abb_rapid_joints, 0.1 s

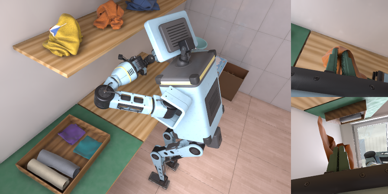R joints 107 48 -97 118 -54 9 -53, 472 -7 235, 20 94 -26, -98 20 -4, 2. L joints 127 37 -82 132 55 -93 99, 499 106 344, 77 -9 -64, 3 -98 17, 11. Torso joints 399. Base. Camera -134 970 1149, 31 -65 -69, -85 -51 10
T_ROB_R: MoveAbsJ [107.5,48.2,-96.9,118.0,-54.0,8.5,-52.7], vmax, fine, tool0;
T_ROB_R: g_MoveTo 1.8;
T_ROB_L: MoveAbsJ [126.8,37.5,-81.8,132.2,54.5,-92.7,98.5], vmax, fine, tool0;
T_ROB_L: g_MoveTo 11.2;
Set_torso [399.0];
Set_base [0.0,0.0,0.0];

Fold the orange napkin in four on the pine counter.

T_ROB_R: MoveAbsJ [125.0,48.0,-111.6,121.3,-58.0,5.4,-45.1], vmax, fine, tool0;
T_ROB_R: g_MoveTo 0.0;
T_ROB_L: MoveAbsJ [126.6,38.0,-81.8,132.8,54.4,-92.8,98.7], vmax, fine, tool0;
T_ROB_L: g_MoveTo 6.3;
Set_base [0.0,0.2,0.0];
